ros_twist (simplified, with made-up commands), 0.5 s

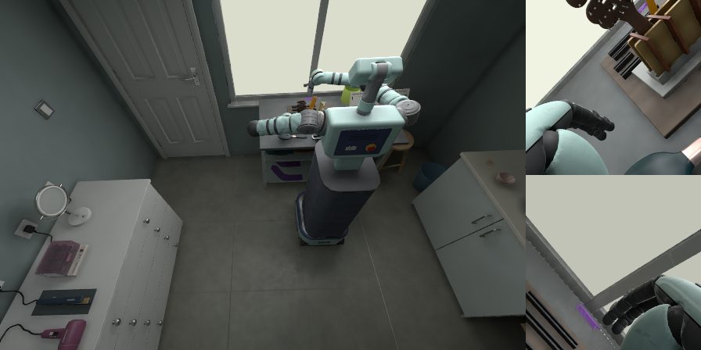R 569 125 1060, 12 -7 -99, 99 2 12, 29, tips 12 19 104, 17 60 106, 4 60 105. L 393 298 855, -1 -4 -100, -100 -3 1, 81, tips 12 10 103, 18 -88 105, 3 -88 106. Base. Camera -789 454 1996, 57 2 -82, -2 -100 -4

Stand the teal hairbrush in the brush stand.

right_twist: {linear: {x: 0.000, y: 0.000, z: 0.000}, angular: {x: 0.00, y: 0.00, z: 0.00}}
right_gripper: {position: 0.029}
right_thumb: {thumb_x: 0.000, thumb_y: 0.000, thumb_z: 0.000}
right_index: {index_x: 0.000, index_y: 0.000, index_z: 0.000}
right_middle: {middle_x: 0.000, middle_y: 0.000, middle_z: 0.000}
left_twist: {linear: {x: -0.004, y: 0.010, z: -0.042}, angular: {x: -0.03, y: -0.02, z: -0.01}}
left_gripper: {position: 0.081}
left_thumb: {thumb_x: 0.000, thumb_y: 0.000, thumb_z: 0.000}
left_index: {index_x: 0.000, index_y: 0.000, index_z: 0.000}
left_middle: {middle_x: 0.000, middle_y: 0.000, middle_z: 0.000}
cmd_vel: {linear: {x: 0.000, y: 0.000}, angular: {z: 0.000}}
